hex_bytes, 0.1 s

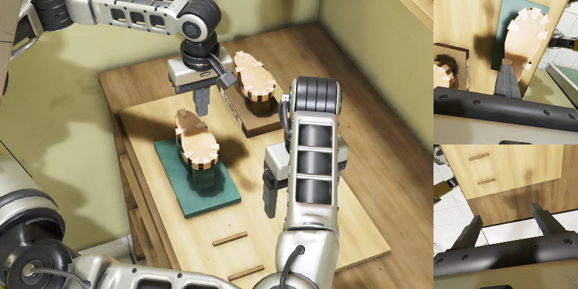R 125 759 596, 0 100 0, 93 0 36, 90. L -33 829 875, 0 100 0, -93 0 -36, 0. Base. Camera 1004, 0 73 68, 100 0 0

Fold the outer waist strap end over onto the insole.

8008008008008008002F97E28027A1800800800A2E800800800
